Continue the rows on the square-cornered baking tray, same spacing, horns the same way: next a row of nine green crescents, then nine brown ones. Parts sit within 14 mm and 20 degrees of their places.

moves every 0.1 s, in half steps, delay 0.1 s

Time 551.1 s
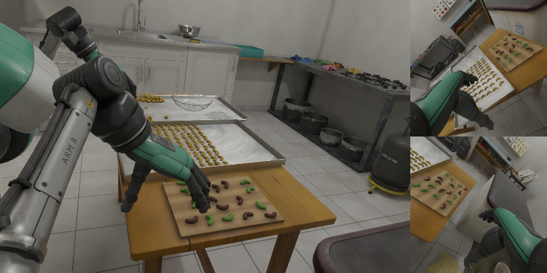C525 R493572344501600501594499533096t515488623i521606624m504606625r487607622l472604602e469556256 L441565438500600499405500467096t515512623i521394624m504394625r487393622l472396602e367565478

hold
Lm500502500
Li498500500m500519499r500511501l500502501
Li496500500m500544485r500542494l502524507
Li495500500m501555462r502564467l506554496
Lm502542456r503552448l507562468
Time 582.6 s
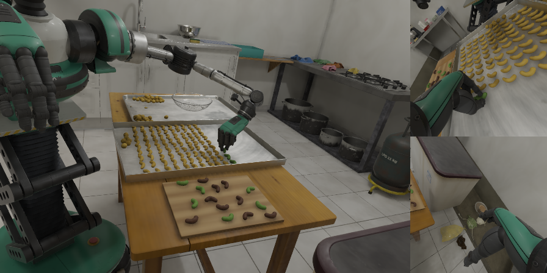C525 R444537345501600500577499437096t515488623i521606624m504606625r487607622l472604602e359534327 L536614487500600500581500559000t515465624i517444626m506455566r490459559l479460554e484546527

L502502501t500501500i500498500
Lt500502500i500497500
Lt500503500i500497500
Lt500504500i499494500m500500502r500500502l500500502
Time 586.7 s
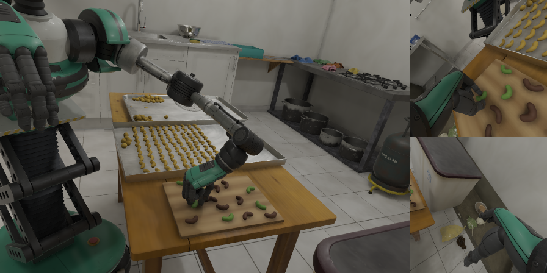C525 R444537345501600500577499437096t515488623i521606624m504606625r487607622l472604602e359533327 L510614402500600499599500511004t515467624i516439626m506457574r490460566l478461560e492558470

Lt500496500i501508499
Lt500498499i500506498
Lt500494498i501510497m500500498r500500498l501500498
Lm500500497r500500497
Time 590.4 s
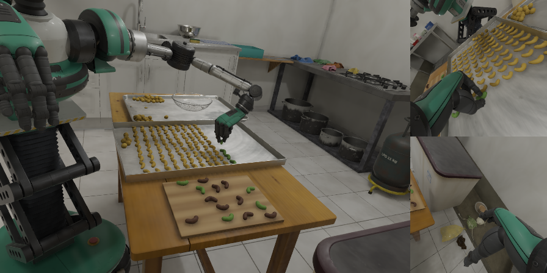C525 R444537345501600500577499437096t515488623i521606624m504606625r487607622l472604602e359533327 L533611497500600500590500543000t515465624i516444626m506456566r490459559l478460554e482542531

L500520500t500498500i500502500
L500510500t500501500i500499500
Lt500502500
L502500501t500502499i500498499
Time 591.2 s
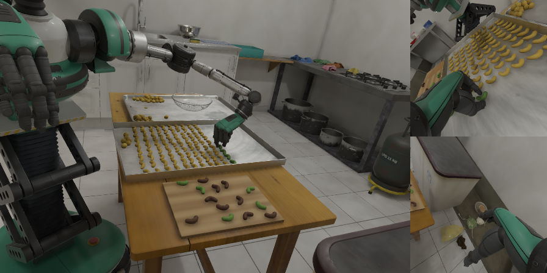C525 R444537345501600500577499437096t515488623i521606624m504606625r487607622l472604602e359533327 L533615497500600500590500543007t515469625i516438626m506456567r490459559l478460554e483544529

Lm500500505r500501505l501501504
L500486500t500501500i500498500m500501503r500500502l501501503
L501462498m500500502r500500502l500500502
L495444477500498500500m500500502l500500501
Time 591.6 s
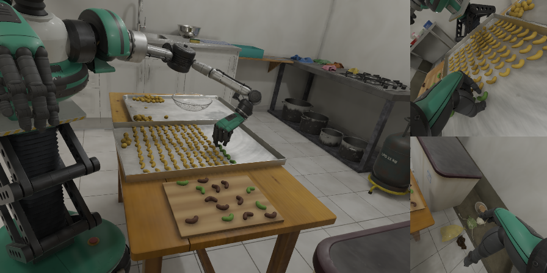C525 R444537345501600500577499437096t515488623i521606624m504606625r487607622l472604602e359533327 L533615497500600500590500543009t515471624i515435626m506457572r490460565l479461558e483544530

L486442442500494500500
L481458409500490500500e506492494
L478480388500488500500e512502483
L476494381498488499500
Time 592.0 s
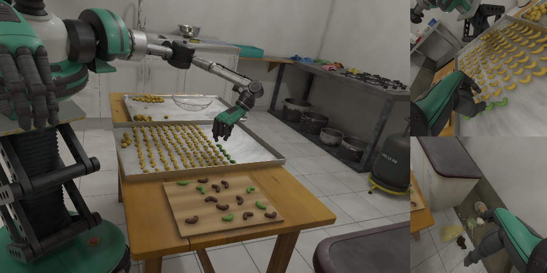C525 R444537345501600500577499437096t515488623i521606624m504606625r487607622l472604602e359533327 L531604487500600501589499547011t515472624i515434626m507457574r490460566l479461559e483541530

L474500381498488499500
L474500381498486499500
L474500381498486499500
L474500381498488499500
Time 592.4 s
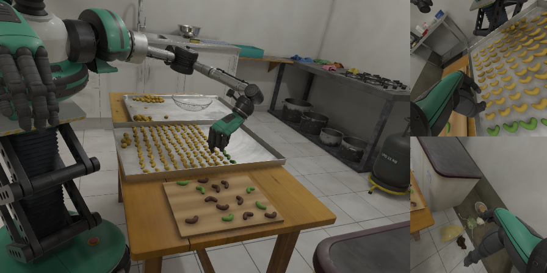C525 R444537345501600500577499437096t515488623i521606624m504606625r487607622l472604602e359533327 L525604460500600501583500555011t515472624i515434626m507457574r490460566l479461559e486545524

L474500381498488499500
L474500381498488499500
L475498385498488499500e519520439
L476500394500492500500e517516438
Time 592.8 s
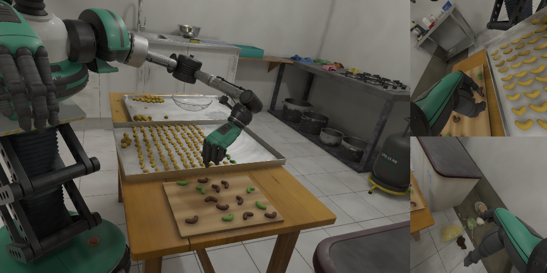C525 R444537345501600500577499437096t515488623i521606624m504606625r487607622l472604602e359533327 L521604439500600500579500561011t515472624i515434626m507457574r490460566l479461559e491551514

L481504410e514514441
L484510431
L491510454
L493510476
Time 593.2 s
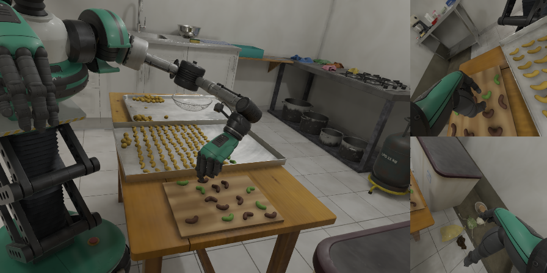C525 R444537345501600500577499437096t515488623i521606624m504606625r487607622l472604602e359534327 L517605419499600501577500564011t515472624i515434626m507457574r490460566l479461559e494554501

L498508493
hold
L500502500
hold
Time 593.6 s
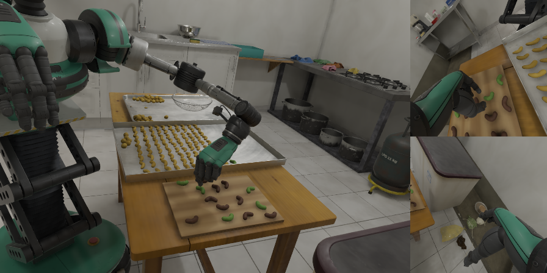C525 R444537345501600500577499437096t515488623i521606624m504606625r487607622l472604602e359533327 L516606417500600501577500564011t515472624i515434626m507457574r490460566l479461559e494555499

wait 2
L493514508
L486530516
L488534515
L495528507t500497500i500505500
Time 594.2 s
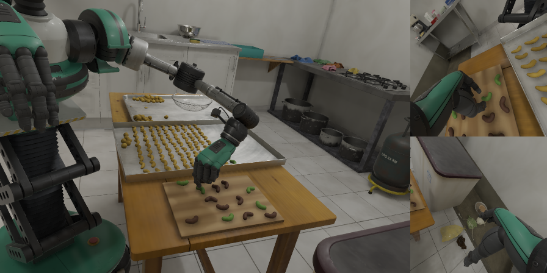C525 R444537345501600500577499437096t515488623i521606624m504606625r487607622l472604602e359533327 L515609418500600501577500564011t515472624i515434626m507457574r490460566l479461559e493556501

L500522500t500495500i500507500
L500518500t500495500i500507500
L500510500t500495500i501507500
L501510503501498498500t500496500i501507500
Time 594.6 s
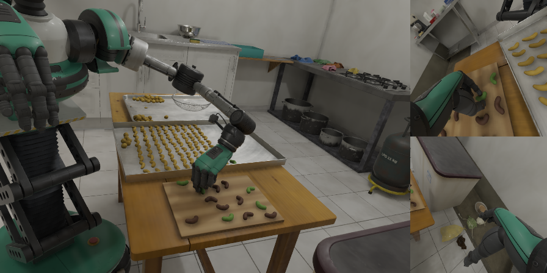C525 R444537345501600500577499437096t515488623i521606624m504606625r487607622l472604602e359533327 L514614419499600500577500564004t515468624i515440626m507457574r490460566l479461559e493558501

Lt500496500i501508499
Lt500497499i501506498
Lt500494498i501509497m500500498r500500498l500500498
Lm500500497r500500497
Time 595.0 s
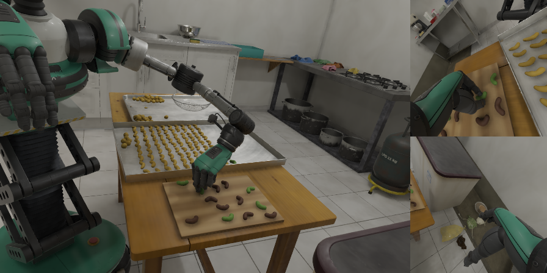C525 R443537345501600500577499437096t515488623i521606624m504606625r487607622l472604602e359534327 L514614418500600500577500564001t515466625i516442627m506457574r490460566l479461559e493558501

L505508504t501493498i502511497m500500497l501500497
L505504504m500500497r500500497
L505494504m500500497r500500497l501499498
L505482504
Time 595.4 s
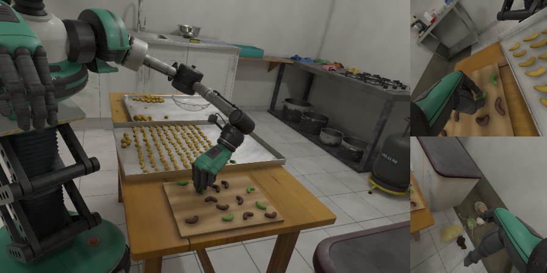C525 R444537345501600500577499437096t515488623i521606624m504606625r487607622l472604602e359534327 L514614418500600500577500564000t515464624i516443627m507457571r490460562l479461556e493558501

L502472501i501509497m500500497r500499498l500499498
L498472499
L498482499
hold
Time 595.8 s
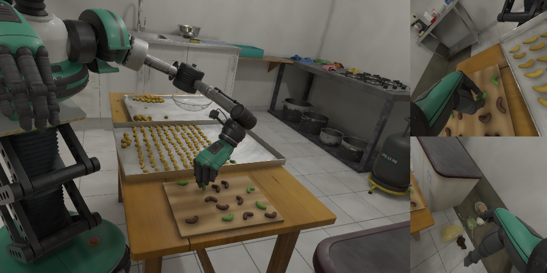C525 R444537345501600500577499437096t515488623i521606624m504606625r487607622l472604602e359533327 L515610419500600501576499564000t515465624i516445626m507457567r491459560l479460554e493556502

hold
hold
L503484516500502500500
L506468536
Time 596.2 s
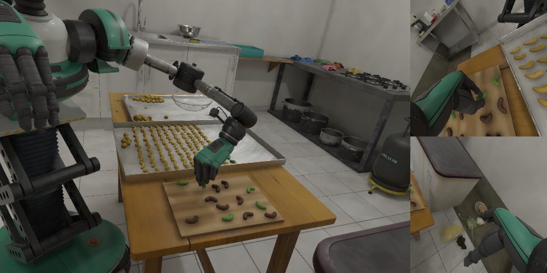C525 R444537345501600500577499437096t515488623i521606624m504606625r487607622l472604602e359533327 L515609419500600501577499564000t515465624i516445626m507457567r491459560l479460554e493556502

L511468570500506500500
L515484596499508502500e486470565
L519494615499510502500
L520496617499510502500
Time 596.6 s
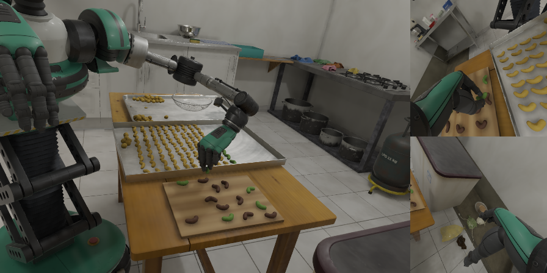C525 R444537345501600500577499437096t515488623i521606624m504606625r487607622l472604602e359533327 L516604431500600500579500562000t515465624i516445626m507457567r491459560l479460554e492552511

L520500617502510501500
L520500617502510501500
L520500617502510501500
L520498617501510503500
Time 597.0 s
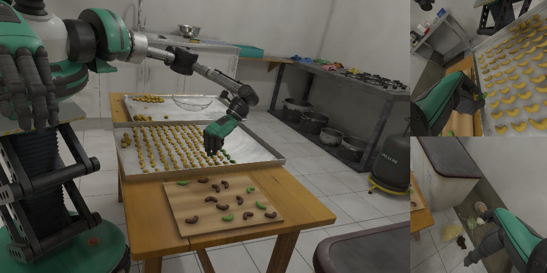C525 R444537345501600500577499437096t515488623i521606624m504606625r487607622l472604602e359533327 L521604458500600500583500555000t515465624i516445626m507457567r491459560l479460554e486546524

L518498617501510503500
L518500617502510501500
L518500617502510501500
L518500617502510501500
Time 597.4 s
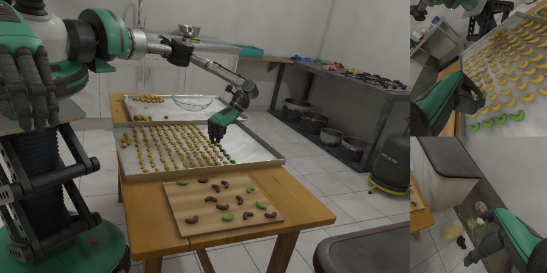C525 R444537345501600500577499437096t515488623i521606624m504606625r487607622l472604602e359533327 L525603481500600500587500549000t515465624i516445626m507457567r491459560l479460554e481539532

L517506614
L516516605502504501500
L513534577
L506550542
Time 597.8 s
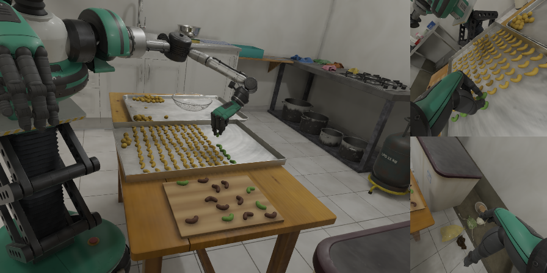C525 R444537345501600500577499437096t515488623i521606624m504606625r487607622l472604602e359533327 L528605501500600500589500546000t515465624i516445626m507457567r491459560l479460554e478535536

L501550515
L501538504t502495499i501505499m500499500
L500520500t500498500i500502500m500499500
L500510500t500501500i500499500m500501500
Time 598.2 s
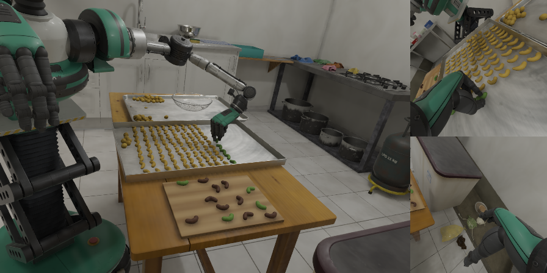C525 R444537345501600500577499437096t515488623i521606624m504606625r487607622l472604602e359533327 L529615507500600500589500546000t515465624i516444627m507456567r491459560l479460554e479538535

Lt500502500m500501500
Li500498499
L502500501t500502499i499494500
Lt500504499i499489499m500500501r500500501l500500501
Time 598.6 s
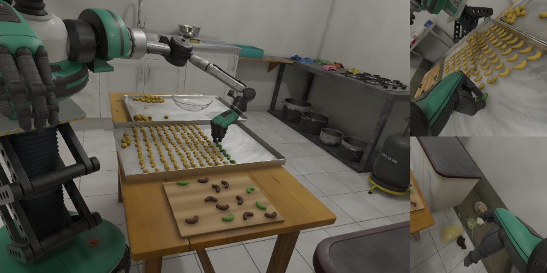C525 R444537345501600500577499437096t515488623i521606624m504606625r487607622l472604602e359533327 L529615507500600500589500546001t515468625i516446626m507457567r491459560l479460554e479539535

Lt500505499i498484499m500500504r500501503l500500502
Lt500503500i499491498m500500506r500501505l500500503
Lt500499500i500498499
L500486500t500499501i500501500
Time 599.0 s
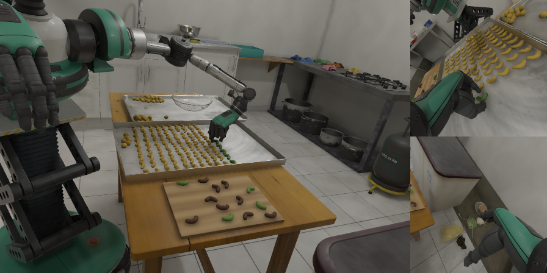C525 R444537345501600500577499437096t515488623i521606624m504606625r487607622l472604602e359533327 L529616507500600500589500546012t515472624i515433625m507457571r491460563l479460556e480539535

L500464500m500499502r499500502l500500502
L501446485500494500500
L502442458500482500500i500501500
L502454433500472500500l500501501
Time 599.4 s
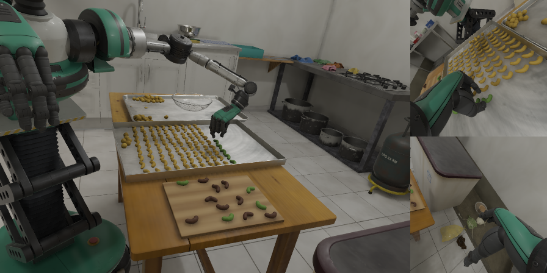C525 R444537345501600500577499437096t515488623i521606624m504606625r487607622l472604602e359533327 L529608505500600501588500548011t515471625i515434625m507456574r490460566l478460558e479537536

L503476418500464500500
L503492412498462499500
L505500408498460499500
L505500408499460497500
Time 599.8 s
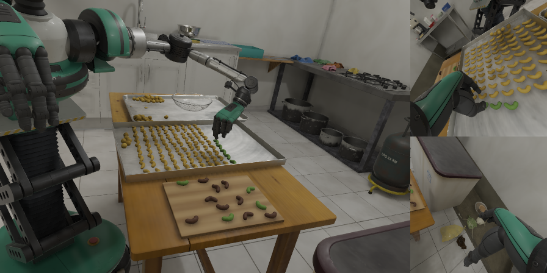C525 R444537345501600500577499437096t515488623i521606624m504606625r487607622l472604602e359533327 L530603489500600501573500568011t515471625i515435625m507456574r490460566l478461559e479536536

L503500408499460497500
L503500408499460497500
L503500408498460499500
L505500408498460499500
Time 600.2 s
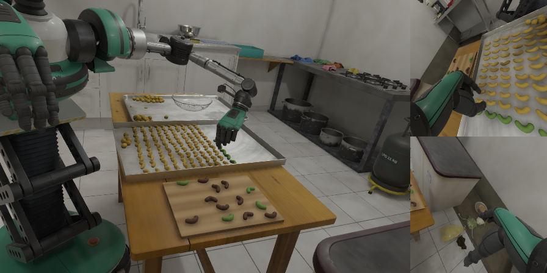C525 R444537345501600500577499437096t515488623i521606624m504606625r487607622l472604602e359533327 L531603470500600501552499586011t515471625i515435625m507456574r490460566l478461559e480538534

L505500408499460497500e512508485
L505500408499460497500
L505500408499460497500
L503502408499460497500
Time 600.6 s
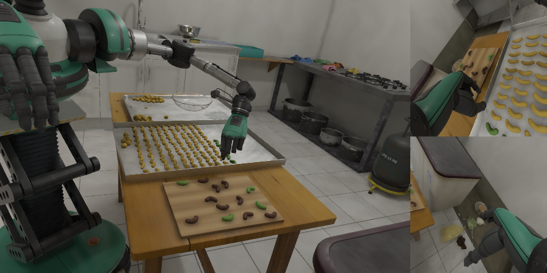C525 R444537345501600500577499437096t515488623i521606624m504606625r487607622l472604602e359533327 L532603452499600501526500597011t515471625i515435625m507456574r490460566l478461559e483540531

L503500408499460497500
L503500408499460497500
L505500408499460497500
L505500408499460497500
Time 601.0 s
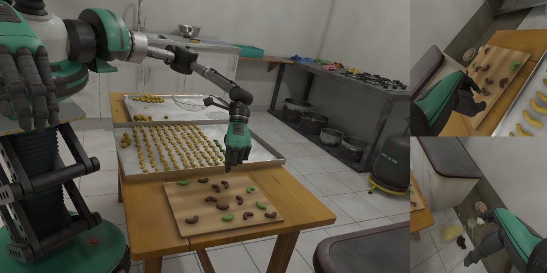C525 R444537345501600500577499437096t515488623i521606624m504606625r487607622l472604602e359533327 L533604434499600501499499600011t515471625i515435625m507456574r490460566l478461559e486545525

L505498408499460497500
L503500408499460497500
L503500408499460497500e524516438
L505500408499460496500
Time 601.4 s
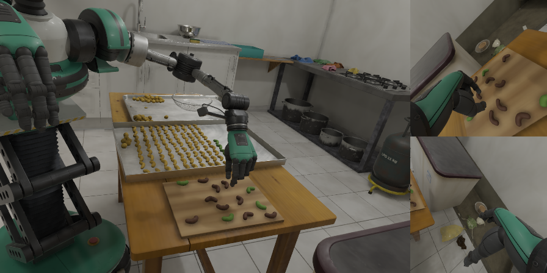C525 R444537345501600500577499437096t515488623i521606624m504606625r487607622l472604602e359533327 L533604415499600500471500596011t515471625i515435625m507456574r490460566l478461559e490550515

L506500411501462496500
L503502420501466498500
L502504433499472497500
L502510452499480497500
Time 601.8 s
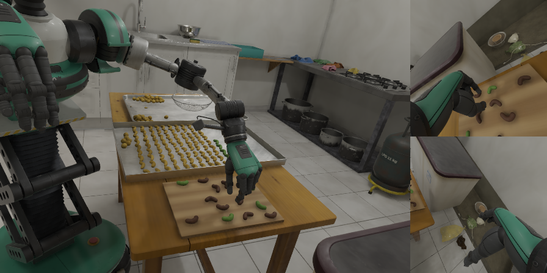C525 R444537345501600500577499437096t515488623i521606624m504606625r487607622l472604602e359534327 L534604398499600500448499586011t515471625i515435625m507456574r490460566l478461559e494553500

L501514468501490498500
L502514484
L500508494
L500504500
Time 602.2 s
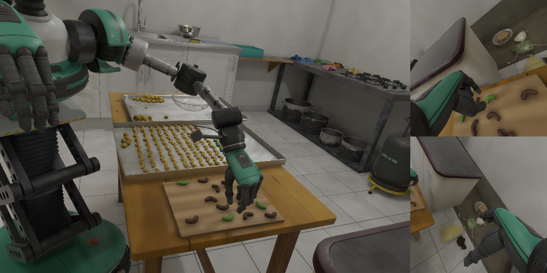C525 R444537345501600500577499437096t515488623i521606624m504606625r487607622l472604602e359534327 L535606392500600500443500582011t515471625i515435625m507456574r490460566l478461559e495555493

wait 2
L500500500
hold
L498502499
L491514495
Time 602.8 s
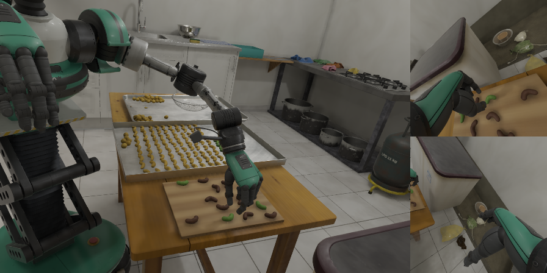C525 R444537345501600500577499437096t515488623i521606624m504606625r487607622l472604602e359534327 L535607392500600500443500582011t515471625i515435625m507456574r490460566l478461559e495556493

L484528490
L486534491
L495530496t500496500i500503500
L498522499t500494499i500505500
